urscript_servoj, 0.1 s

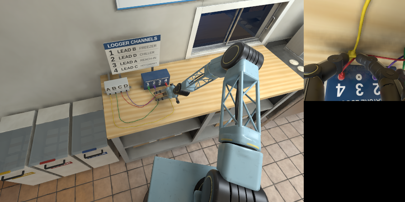R joints 9 73 25 95 -10 -14 -121, 830 223 25, 47 39 -79, -58 82 5, 11, tips 0 -22 175, 30 108 170, 0 12 179, -30 103 172. Torso joints 840. Camera 11 216 1041, 57 10 -82, 17 -99 0
servoj([0.1550, 1.2808, 0.4344, 1.6546, -0.1798, -0.2522, -2.1092])
rq_move(236)
set_thumb([0.000, -0.022, 0.175])
set_index([0.030, 0.108, 0.170])
set_middle([0.000, 0.012, 0.179])
set_ring([-0.030, 0.103, 0.172])
set_torso([0.840])

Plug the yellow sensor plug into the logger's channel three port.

servoj([0.1516, 1.2815, 0.4300, 1.6530, -0.1788, -0.2552, -2.1109])
rq_move(255)
set_thumb([0.000, 0.002, 0.165])
set_index([0.030, 0.100, 0.174])
set_middle([0.000, -0.027, 0.155])
set_ring([-0.030, 0.098, 0.176])
